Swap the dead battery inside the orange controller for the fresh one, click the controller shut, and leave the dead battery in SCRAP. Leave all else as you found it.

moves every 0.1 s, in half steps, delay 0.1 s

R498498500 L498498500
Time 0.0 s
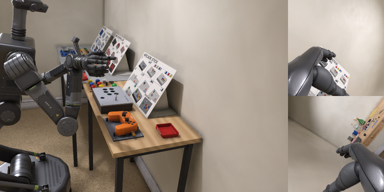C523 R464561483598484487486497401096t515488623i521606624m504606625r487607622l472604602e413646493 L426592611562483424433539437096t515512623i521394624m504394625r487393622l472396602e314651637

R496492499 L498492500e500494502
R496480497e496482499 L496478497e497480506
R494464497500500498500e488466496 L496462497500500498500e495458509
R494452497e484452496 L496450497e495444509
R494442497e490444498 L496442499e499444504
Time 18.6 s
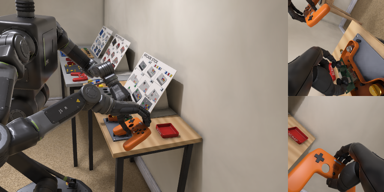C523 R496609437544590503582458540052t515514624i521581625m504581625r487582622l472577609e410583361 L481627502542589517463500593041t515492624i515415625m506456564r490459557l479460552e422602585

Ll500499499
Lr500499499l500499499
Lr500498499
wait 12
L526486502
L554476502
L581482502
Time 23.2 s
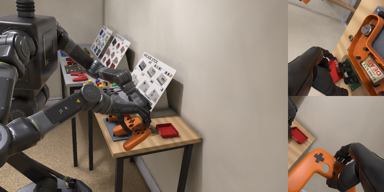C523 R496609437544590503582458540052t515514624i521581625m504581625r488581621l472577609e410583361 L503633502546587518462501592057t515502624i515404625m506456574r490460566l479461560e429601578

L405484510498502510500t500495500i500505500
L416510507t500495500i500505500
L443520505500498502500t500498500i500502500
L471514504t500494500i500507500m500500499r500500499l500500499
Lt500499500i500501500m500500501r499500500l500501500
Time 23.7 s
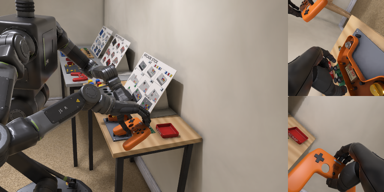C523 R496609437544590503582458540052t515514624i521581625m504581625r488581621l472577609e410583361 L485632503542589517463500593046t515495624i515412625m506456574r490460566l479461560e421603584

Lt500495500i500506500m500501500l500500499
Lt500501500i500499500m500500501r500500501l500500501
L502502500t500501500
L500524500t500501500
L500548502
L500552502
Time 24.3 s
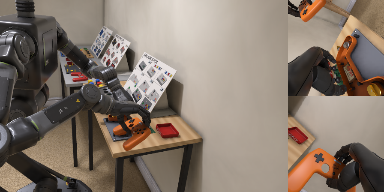C523 R496609437544590503582458540052t515514624i521581625m504581625r488581621l472577609e410583361 L485634503542589517462500593042t515493624i515415625m506456574r490460566l479461560e420604584

L500540502
L500520500
L500508502
L500502502
Lt501497500i501503500
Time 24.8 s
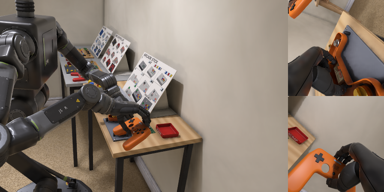C523 R496609437544590503582458540052t515514624i521581625m504581625r488581621l472577609e410583361 L485643503542589517463500593042t514493624i514414625m506456574r490460566l479461560e417606584

Lt501492500i501509500
Lt501498500i501504500
Lt501495500i501505500m500500499r500500499l500500499
Lt501491499i501509499m500500497r500500497l500500497
Lt501488499i501512499l501500497
L499500504t501489499i501511499m500500497r500500497
L500490502t501488499i501511499m500500497r500500497l501499497
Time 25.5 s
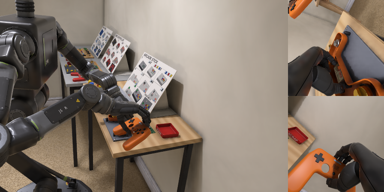C523 R496609437544590503582458540052t515514624i521581625m504581625r488581621l472577609e410583361 L485643503543589517463500593031t514485624i515422625m506456572r490460564l479461558e417606584

L500476502m500500497r500500497
L500456502i501511499m500500497r500500497l500500498
L500446502m500500497r500500497l500500498
L500460502
Lm500500497r500499498l500499498
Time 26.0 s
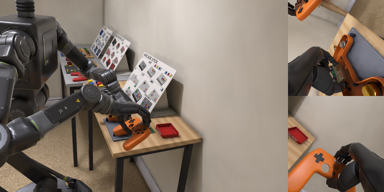C523 R496609437544590503582458540052t515514624i521581625m504581625r488581621l472577609e410583361 L484636503542589517463500593031t514485624i515423625m506456567r490460560l479460554e419604584

hold
hold
L520480499500492500500m500499498r499499499l500499499
L543462497498484500500e538490478
L570458493498476500500
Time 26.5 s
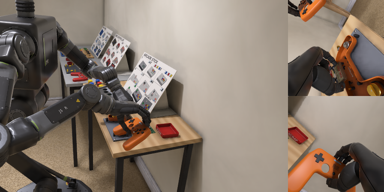C523 R496609437544590503582458540052t515514624i521581625m504581625r488581621l472577609e410583361 L486633503542589518461500592031t514485624i515423625m507456564r490459557l478459552e421603584

L586470491498468500500r500499499l500500499
L597482489498464500500
L601492487498464500500
L603502486498464500500
L602508483498464498500
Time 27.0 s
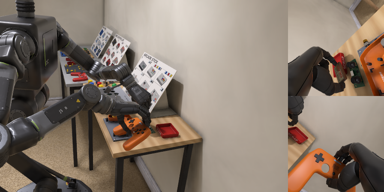C523 R496609437544590503582458540052t515514624i521581625m504581625r488581621l472577609e410583361 L507626501535590527438501578031t514485624i515423625m507455563r490458556l478458551e434602570

L600514483500464498500
Rt503534491r500496500 L594522484502466498500
L577532488504470499500
L556540491502478498500
L531528497500488498500
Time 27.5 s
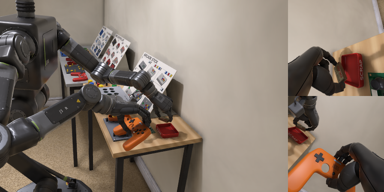C523 R496609437544590503582458540052t516514624i521581626m504581625r488581622l472577609e410583361 L531631497525589537418500557031t514485624i515423625m507455563r490458556l478458551e445597549

L510512502500496498500
hold
hold
hold
L496526501
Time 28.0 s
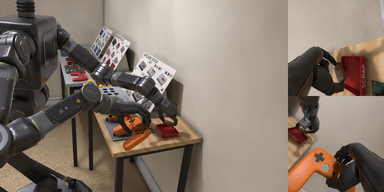C523 R496609437544590503582458540052t516514624i521581626m504581625r488581622l472577609e411583361 L535635497524589539415500552031t514485624i515423625m507455563r490458556l478458551e446596545

L494552501
L494558501
L498540502t501491499i501508499r500499500
Rt501535491i499479496 L498522502t500497500i500503500
Lt500501500i500499500r500501500
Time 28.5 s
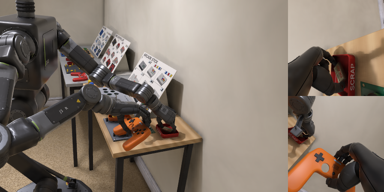C523 R496609437544590503582458540052t516514624i521581626m504581625r488581622l472577609e410583361 L534646497524589539415500552031t515485624i515423625m507455563r490457556l478458551e444599543

Lt500501500i500499500r500501500
Lt500502500i500498500
Lt500502500i500498500
Lt501506500i501494500m500500502r500500501l500501501
Lt501511500i501488500m500501505r500502503
Lt502511500i501487500m500502507r500501506l500501504
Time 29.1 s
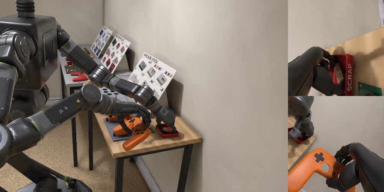C523 R496609437544590503582458540052t516514624i521581625m504581625r488581622l472577609e410583361 L534646496524589539415500552039t514490624i515418625m506455564r490458557l478459551e444599543

Lt501508500i500490500m500501507l501501503
Rt500534491m501490499 Li501495499m500500506r500500503l501501506
Lt501500500i501499500r500500505l501501505
Lt501496500i500503500r500500503
Lt501490500i500508501m500500498r500499500l501500500
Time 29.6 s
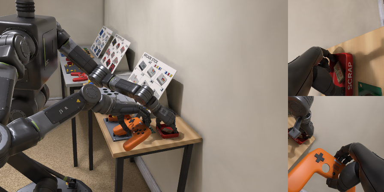C523 R496609437544590503582458540052t515514624i521581625m504581626r488581622l472577609e410583361 L534646497524589539415500552051t514498624i515408625m506456573r490460565l479461558e444599543

Lt501487500i501513500m500500497r500500497l501500497
Lt501487500i501512500m500500497r500500497
Rt501533492i500480497m500491498 L500490502t501494500i501507500m500500497r500500497l500500497
L500470502t501500500i500500501m500500497r500500497
L490446515498500500500t500503500i500498500m500500498r500500499e506492527
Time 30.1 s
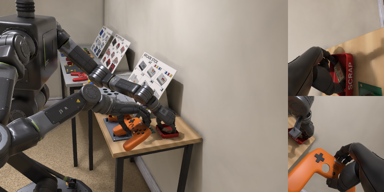C523 R496609437544590503582458540052t515514624i521581625m504581626r488582622l472577609e410583361 L534645496524589539415500552033t515486625i516420626m507456569r490459561l479461555e444599543

L468430536496498499500t500505500i500496500m500500502r500500502l500500501e493500556
L448428559494494499500t500507500i500494499m500500505r500500504l500500503e480512576
L436434571492490499500t500506500i500494500m500500506r500500504l500500503e469518582
L431442578492490499500l500500503
L429448580492490499500r500500502
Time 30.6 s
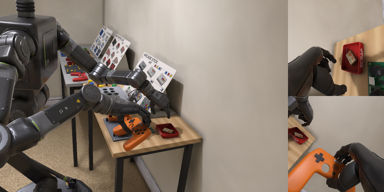C523 R496609437544590503582458540052t515514624i521581626m504581626r488582622l472577609e410583361 L524629508523590536413504548044t515493625i515413626m507457574r490460564l479461558e440601557

L429452582492488499500
L429454582492486499500
L430458586492486499500
L430462588492486499500
L429464590492486499500
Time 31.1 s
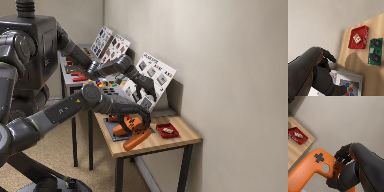C523 R496609437544590503582458540052t515514624i521581626m504581626r488582622l472577609e410583361 L506618528522592531408509539045t515494625i515412626m507456575r490460566l479461559e428603577

L429466590492484499500
L431470592492482501500
L433474595492482501500e425472577
L434476597492482499500
L436478597492482499500
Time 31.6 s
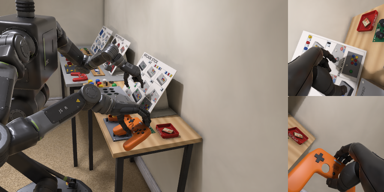C523 R496609437544590503582458540052t515514624i521581626m504581626r488582622l472577609e410583361 L487610552520594527404513524045t515494625i515412626m507456575r490460566l479461559e406598599

L438482600492480501500
L442486602492480501500
L446490601494480501500
L453492596494480501500
L459494593494480499500e408450522
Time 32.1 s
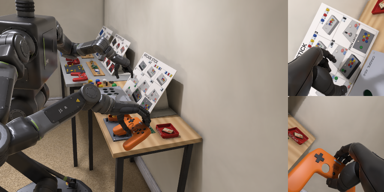C523 R496609437544590503582458540052t515514624i521581626m504581626r488582622l472577609e410583361 L473607575516596524401515508045t515494625i515412626m507456575r490460566l479461559e385585613

L463498597494480501500e408494496
L463504608494478501500
L466506612494476501500
L472512615495474503500
L482516613495474503500
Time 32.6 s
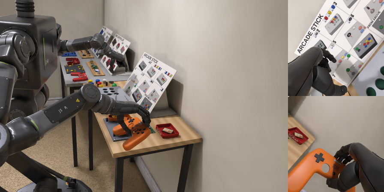C523 R496609437544590503582458540052t515514624i521581626m504581626r488582622l472577609e410583361 L463607600512597520402515488045t515494625i515412626m507456575r490460566l479461559e363582613

L490522614495474505500
L499528611495476505500
L509532609495476505500
L518536606497476506500
L526540603497478506500e539478522
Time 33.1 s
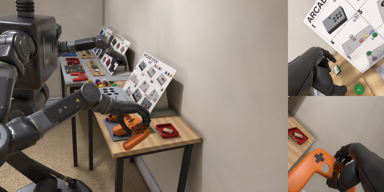C523 R496609437545589503582458540052t515514624i521581626m504581626r488582622l472577609e410583361 L462614629504599516406509467045t515494625i515412626m507456575r490460566l479461559e359584610

Rt502534491i499480496m500490498 L536546597497480506500
L544550594499480506500
L551554589499482508500
L554556579499484508500
L551558563501488506500
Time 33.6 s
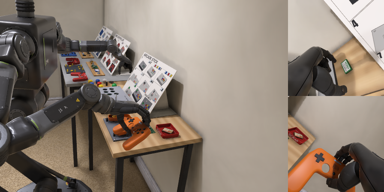C523 R496609437544590503582458540052t515514624i521581625m504581626r488581622l472577609e410583361 L471627653495599513413502451045t515494625i515412626m507456575r490460566l479461559e374579616

L543552539501494504500
L524532516
hold
L503498496
hold
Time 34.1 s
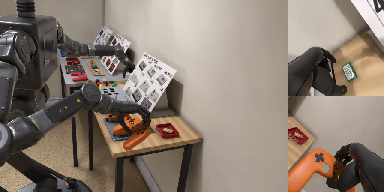C523 R496609437544590503582458540052t515514624i521581625m504581626r488581622l472577609e410583361 L477636660491599513415499448045t515494625i515412626m507456575r490460566l479461559e387583614

L502498498i500499500
L507514497t500499500i499500500
L511532494500502500500t500494500i500505500m500500498r500500499l500500499
L511542494t500498500i500501500m499500500r499500500l500500501
L509540495t500498500i500501500
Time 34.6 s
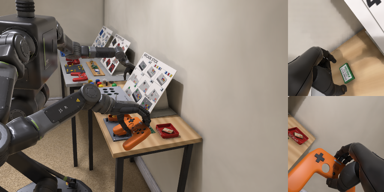C523 R496609437544590503582458540052t515514624i521581625m504581626r488581622l472577609e410583361 L479640660492599513414499448041t515491625i515414626m506456574r490460565l478461559e389585613

L505534497t500502500m500500501r500500501
L500526498t500501500
L498514498502502500500
hold
L500504498500500500500
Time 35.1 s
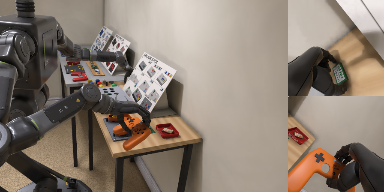C523 R496609437544590503582458540052t515514624i521581625m504581626r488581622l472577609e410583361 L479647659492599514414500449042t515492625i515414626m506456574r490460566l478461560e391588611

Lt500499500i500501500
Lt500494500i500505500m500500498r500500498l501500498
Lt501489500i501510500m500500497r500500497l501500497
Lt501488499i501511499m500500497r500500497
L498504500t501488499i501511499m500500497r500500497l501500497
L498496500t501488499i501511499m500500497r500500497
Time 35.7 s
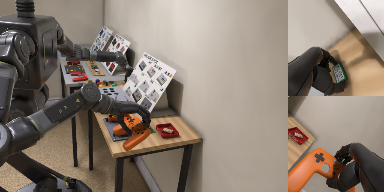C523 R496609437544590503582458540052t515514624i521581625m504581626r488581622l472577609e410583361 L480647659492599514414500449031t515485624i515421625m506456571r490460563l479461557e391588611

L498484500t501488499i501511499m500500497r500500497l500500498
L500462500i501512499m500500497r500500497l500500498
L500444500t500488498m500500497l500500498
L500452498m500500497r500499497l500499498
L500474498
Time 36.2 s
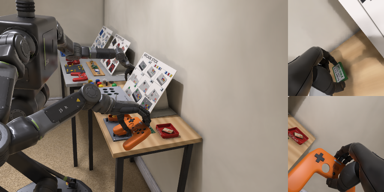C523 R496609437544590503582458540052t515514624i521581625m504581626r488581622l472577609e410583361 L479639659492599514414500449030t515484624i515422626m506456566r490460559l479461554e389586613

Li501512498m500500497l500499498
Lm500499498r499499499
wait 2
Lr500499499l500499499
L501496496
hold
